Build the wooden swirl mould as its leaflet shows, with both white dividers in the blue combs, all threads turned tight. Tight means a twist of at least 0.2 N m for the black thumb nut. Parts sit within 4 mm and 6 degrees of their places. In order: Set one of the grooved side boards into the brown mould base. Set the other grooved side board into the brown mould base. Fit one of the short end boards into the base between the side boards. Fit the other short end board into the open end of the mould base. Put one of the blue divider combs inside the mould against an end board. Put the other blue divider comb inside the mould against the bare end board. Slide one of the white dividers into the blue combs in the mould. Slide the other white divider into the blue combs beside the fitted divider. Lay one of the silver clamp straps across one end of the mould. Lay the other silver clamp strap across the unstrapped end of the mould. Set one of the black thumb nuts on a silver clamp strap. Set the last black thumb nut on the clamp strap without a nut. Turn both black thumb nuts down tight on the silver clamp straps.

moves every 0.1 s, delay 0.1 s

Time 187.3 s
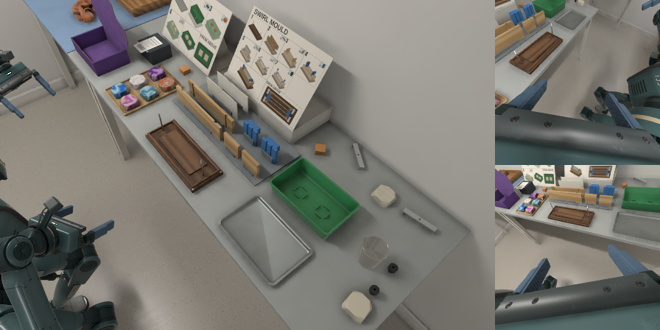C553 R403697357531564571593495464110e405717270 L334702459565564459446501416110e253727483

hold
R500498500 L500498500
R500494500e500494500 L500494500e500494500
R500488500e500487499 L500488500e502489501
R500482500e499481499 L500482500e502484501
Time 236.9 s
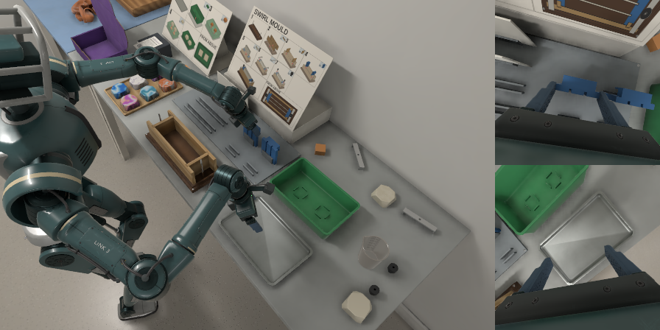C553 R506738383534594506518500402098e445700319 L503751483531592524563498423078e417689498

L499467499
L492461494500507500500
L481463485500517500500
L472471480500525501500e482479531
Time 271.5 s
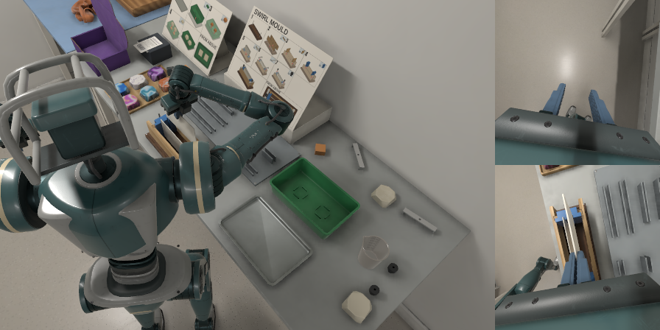C553 R441723469480594526578500562002e521696440 L315737448484594531587499549045e282685369

R500510500
R499508501
R498505502501500500500
R499504501503500501500
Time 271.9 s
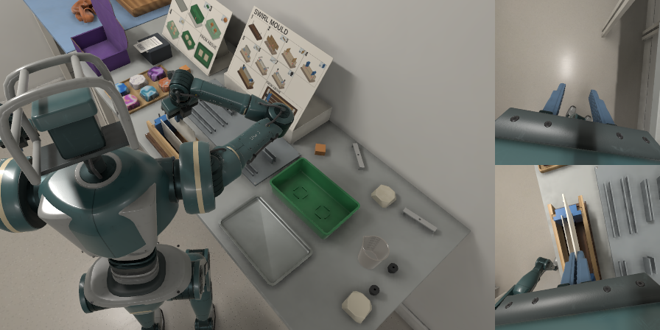C553 R441726469480594526578499562002e521697440 L315737448484594531587499549045e282685369

R501506498503500502500
R502511498502500502500
R502516498501500502500
R502520498501500501500
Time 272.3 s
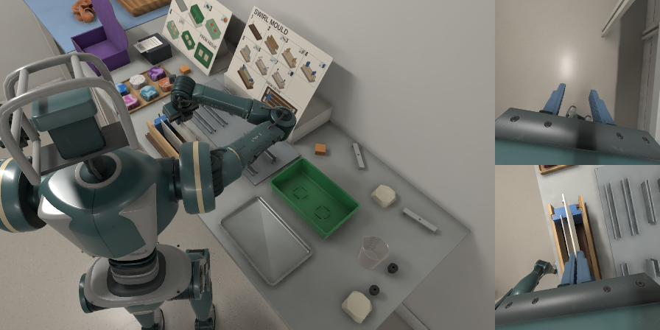C553 R441731468477593529578499562002e524700437 L315737448484594531587499549045e282685369

R501521499
R500522500
R500522500
R500521500
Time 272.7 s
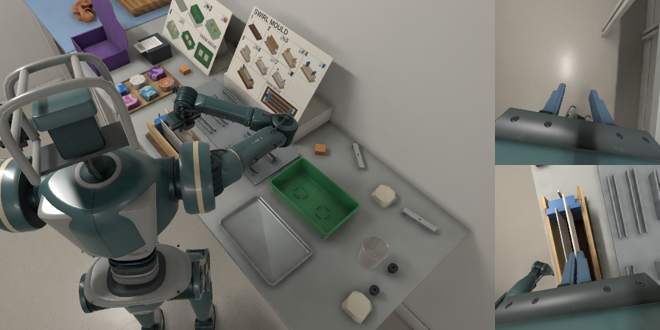C553 R441741468477593530578500562002e525704435 L315737448484594531587499549045e282685369

R500520500
R500515500
R500509500
hold
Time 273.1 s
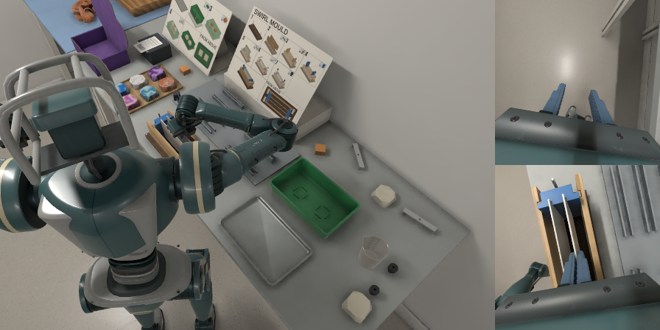C553 R441747468477593530578499562002e526707433 L315737448484594531587499549045e282685369

hold
hold
R500502499500500500512
hold
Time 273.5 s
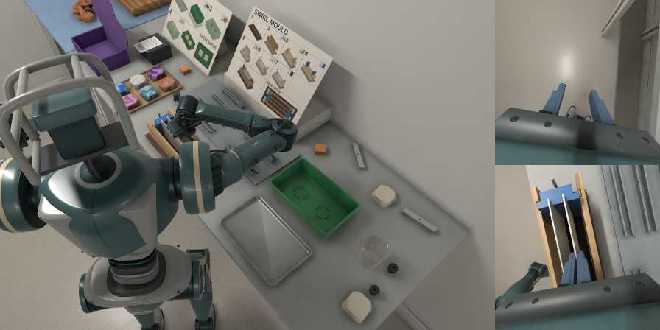C553 R441747468477593530578499562004e526707433 L315737448484594531587499549045e282685369

R500501500
hold
R500496500
R500489500
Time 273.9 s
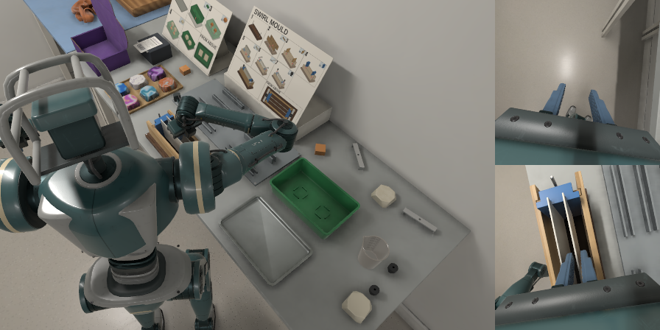C553 R441747468477593530578499562014e526707433 L315737448484594531587499549045e282685369

R501479500
R502467500
R514469499500502500526
R535482497499504500500e525481477
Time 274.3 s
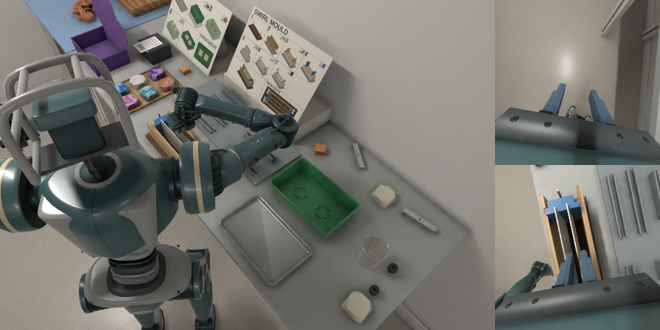C553 R443736468477592530579499562019e527702434 L315737448484594531587499549045e282685369

R551495495499505499500
R556502495499506499500
R556506495499506500500
R557507495499506500500
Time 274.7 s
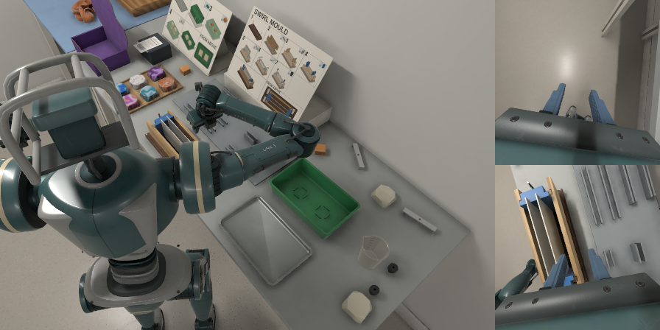C553 R466735466480593531584500555040e542695414 L315737448484594531587499549045e282685369

R557507494499505499500
R557507494499506499500
R557506495499506499500
R557506495498506499500
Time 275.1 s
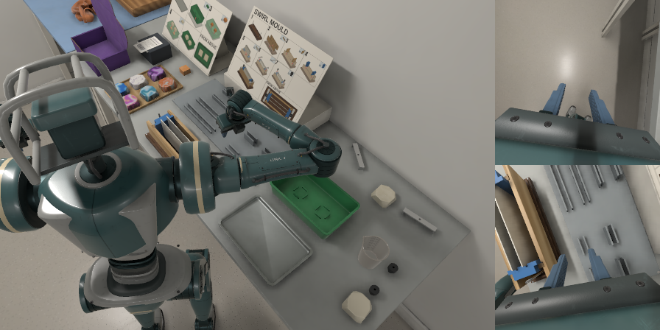C553 R490738463483594531588501547040e550684391 L315737448484594531587499549045e282685369

R556507494498506499500
R556507494499506499500e500484466
R557506494499506499500e498487472
R556506494499506500500e497490478
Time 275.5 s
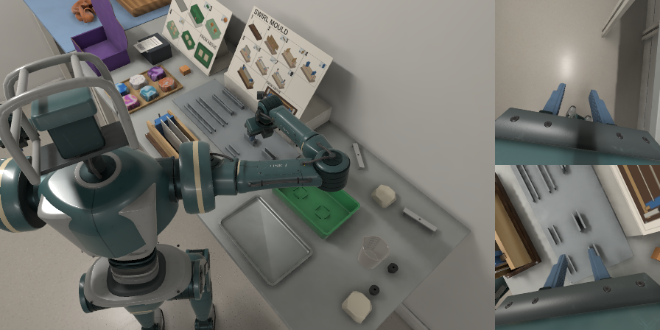C553 R514741461486594531592501539040e550677377 L315737448484594531587499549045e282685369

R556507494498506499500e498492481
R556506495499506499500
R556506494499506499500
R556507493499506499500
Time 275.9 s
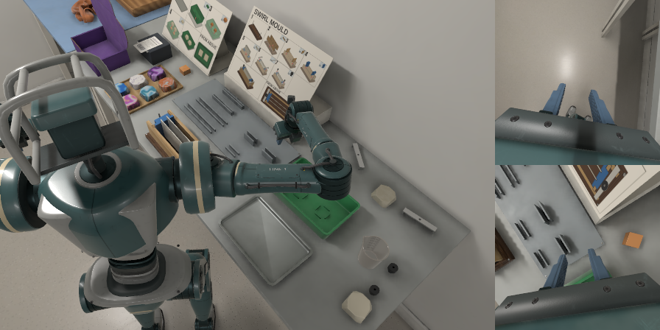C553 R538744459489595530595501530040e549674370 L315737448484594531587499549045e282685369

R556506494499506500500
R556506494499506500500
R555507494498506499500e502508506
R555507494498506499500
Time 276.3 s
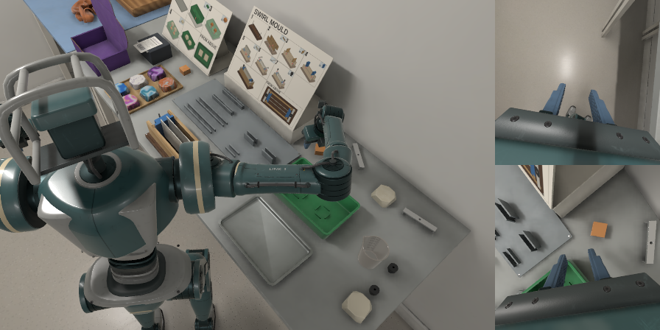C553 R562747456491595529598502522040e549675371 L315737448484594531587499549045e282685369

R555506494499506499500
R555506494499506499500
R555506494499506499500
R556507494499507499500
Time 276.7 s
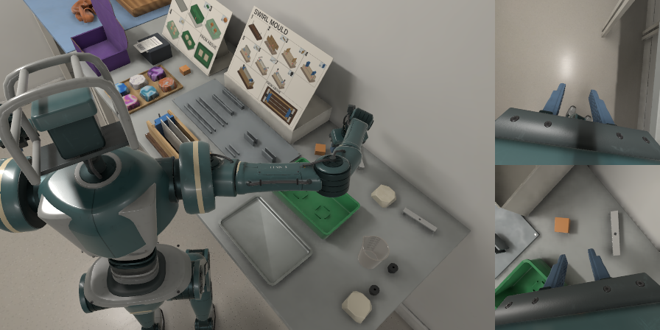C553 R586749454494596528599502513040e550679378 L315737448484594531587499549045e282685369

R550512494499506499500
R539520495499505500500
R525524497
R511521499
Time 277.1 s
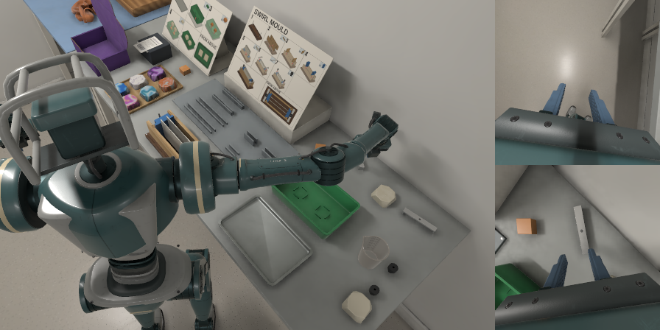C553 R603757452496596528600503507040e550686390 L315737448484594531587499549045e282685369

R503514500
hold
hold
R500500500
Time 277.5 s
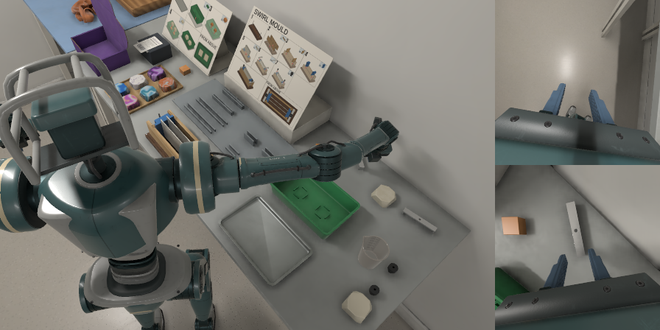C553 R604760452496596528600502507040e550687392 L315737448484594531587499549045e282685369

hold
R501502499499501499500
R502506499
R503511498
R503517498500501500500
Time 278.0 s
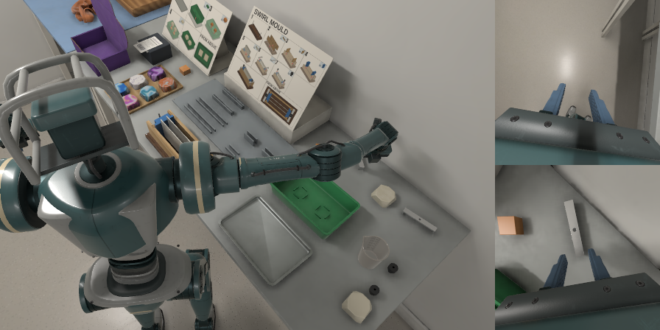C553 R605763452497596527600501506040e549688393 L315737448484594531587499549045e282685369

R502518498
R500515499
R500509499
hold
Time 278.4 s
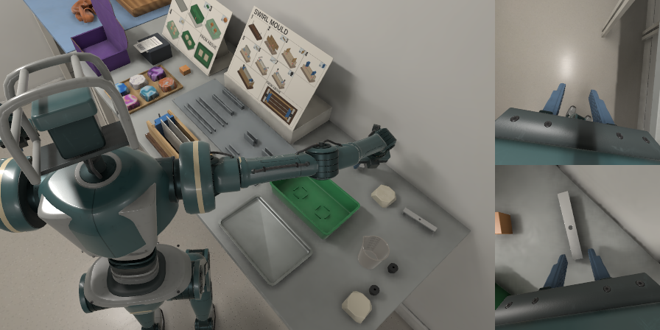C553 R605769451498596527600501505040e549691396 L315737448484594531587499549045e282685369

hold
hold
R500500500500501500460
hold
hold
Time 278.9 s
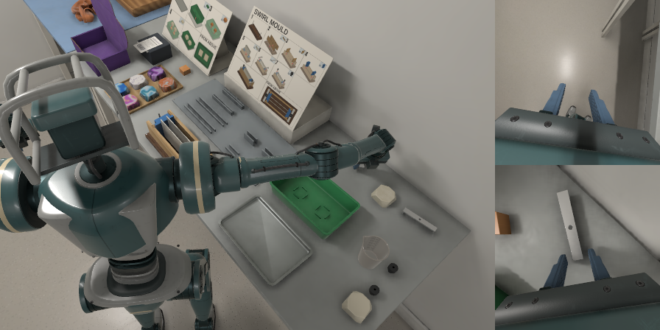C553 R605769451498596527600501504031e549691396 L315737448484594531587499549045e282685369

hold
hold
hold
R500496500
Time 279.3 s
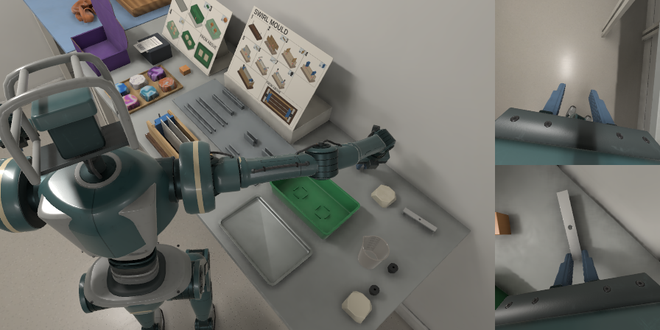C553 R605769451498596527600501504017e549691396 L315737448484594531587499549045e282685369

R500490500
R499478500
R498465501
R495455502
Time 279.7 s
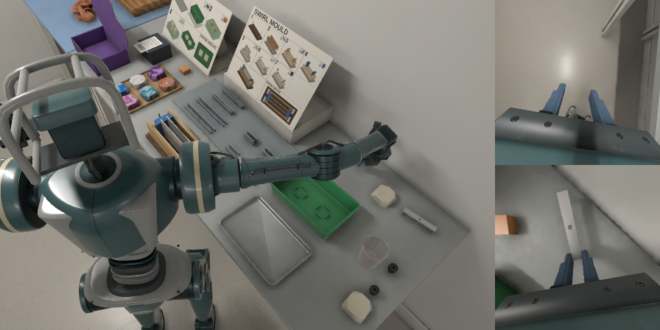C553 R605760451498596527600501504017e550687392 L315737448484594531587499549045e282685369

R490450503
R483450504500502500500
R475452505500503500500e502489476
R467458507500504501500
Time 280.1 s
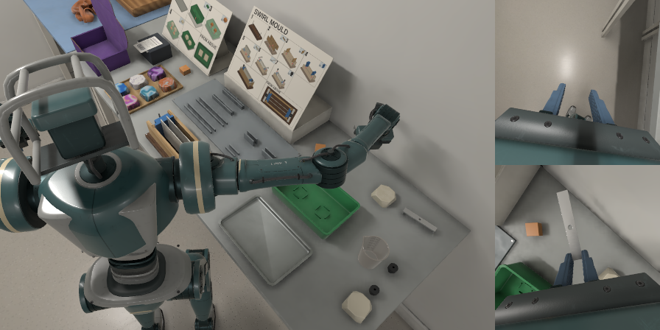C553 R598739453499596526600501502017e550681381 L315737448484594531587499549045e282685369

R461465508501505501500
R455474509500506500500
R451481510500507500500
R449488511500507501500
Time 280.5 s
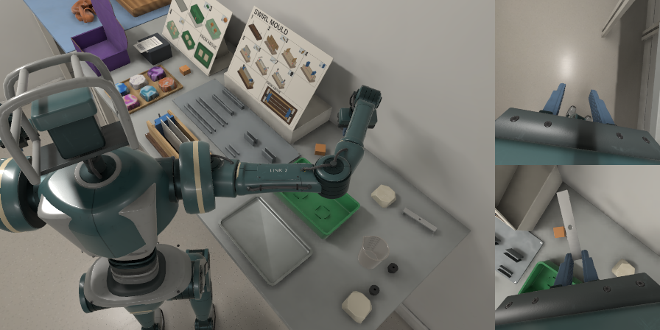C553 R579727456502596526600500493017e550676373 L315737448484594531587499549045e282685369

R447494511501507501500
R446498510501507501500e500501498
R446501510500507501500e501503503
R447502511500507501500
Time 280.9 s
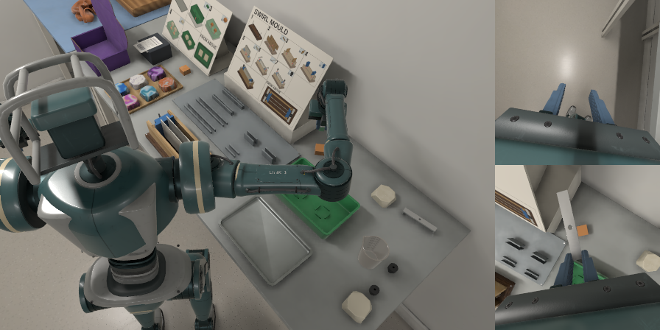C553 R556725460504596527598501482017e550676371 L315737448484594531587499549045e282685369

R447503510500508501500
R446503510500508501500
R446503510500507501500
R446503510500507500500
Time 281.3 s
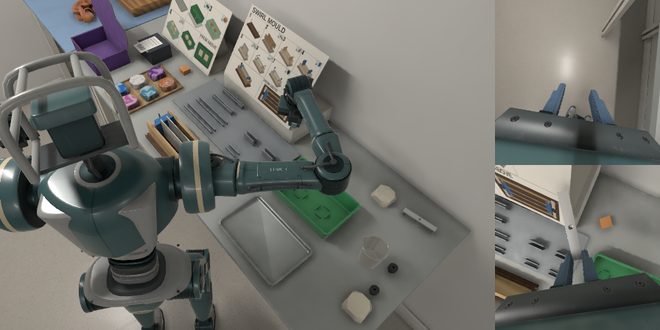C553 R533726464507596526596501471017e550678379 L315737448484594531587499549045e282685369

R447503510501508500500
R446503510501508501500
R446503510500508501500
R446503509499508501500
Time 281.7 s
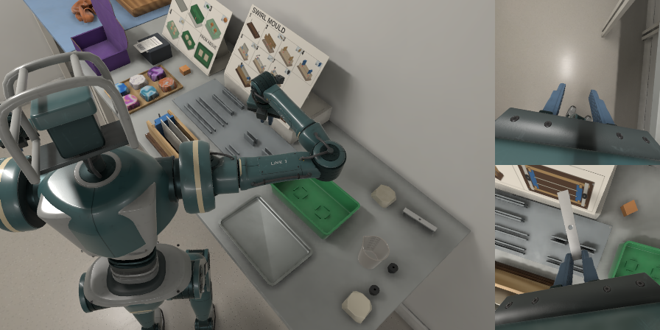C553 R510728468510596525592501461017e549685395 L315737448484594531587499549045e282685369

R446503509500507501500
R446503509500507500500
R447502510500508500500
R446503510500508501500e467517552
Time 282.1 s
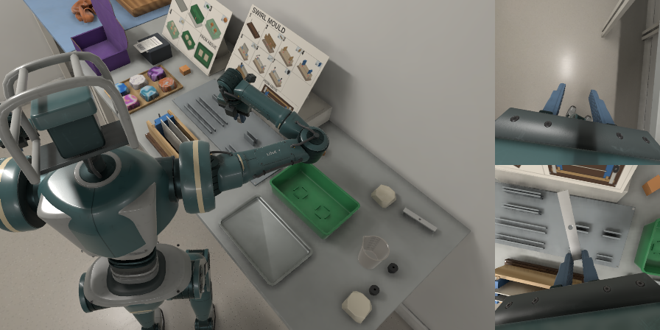C553 R488729472513596524587501451017e540696418 L315737448484594531587499549045e282685369

R446503509500507501500e467505547
R446502508500507500500e464493545
R446502509500507500500e461485542
R446503509500507500500e459480538
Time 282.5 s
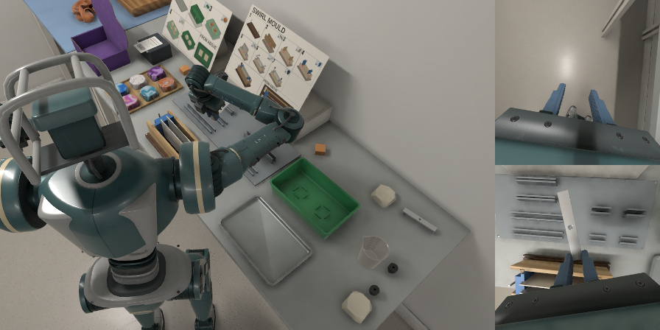C553 R465730476515596522581500442017e524694438 L315737448484594531587499549045e282685369

R446503509500507501500e456475534
R446502509500507501500e455476530
R447502508500507501500e451482525
R447503508500507500500e450484521
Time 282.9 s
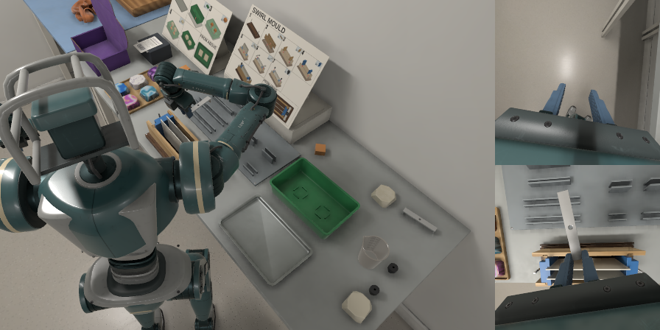C553 R442731480517596520574500433017e504685451 L315737448484594531587499549045e282685369

R447503509500507500500e448488517
R446502509501507501500
R446502508500507501500
R452509507500507500500
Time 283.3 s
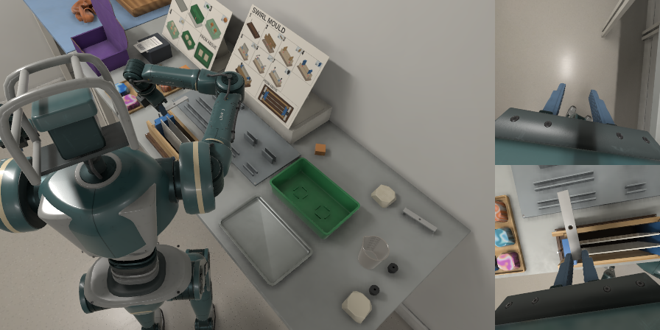C553 R419732485519596518566500425017e480682457 L315737448484594531587499549045e282685369

R460518506500505500500
R473523504500503500500
R488520502
R498513501
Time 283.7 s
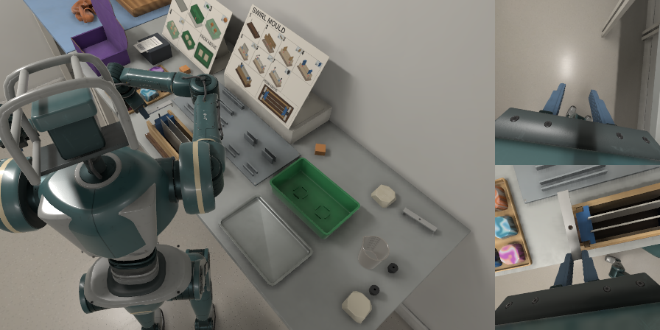C553 R406740487521596517562500422017e467686458 L315737448484594531587499549045e282685369

R501506500
hold
hold
R500502500500501500500
R501506500
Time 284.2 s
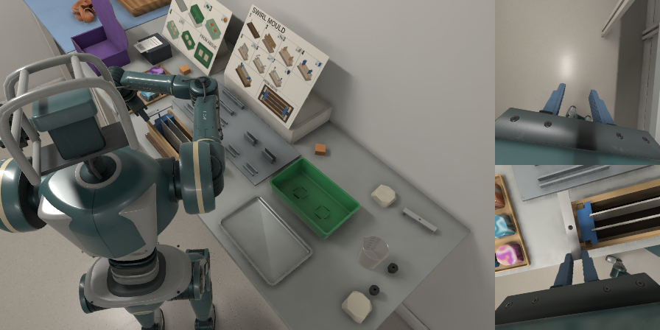C553 R407741487521596517562500422017e467687458 L315737448484594531587499549045e282685369

R501508500
R500509500
R500512499
R500514499
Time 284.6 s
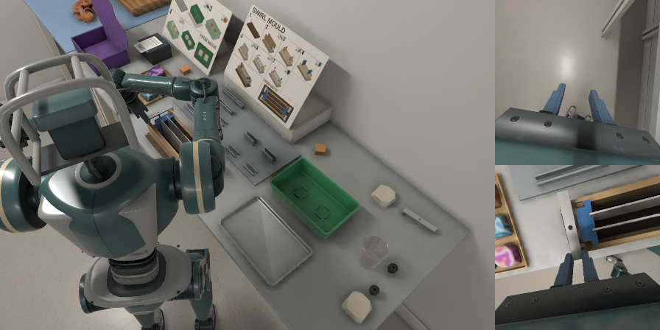C553 R407745487521596517561500421017e467689457 L315737448484594531587499549045e282685369

R500512500
R500508500
R500504500
hold
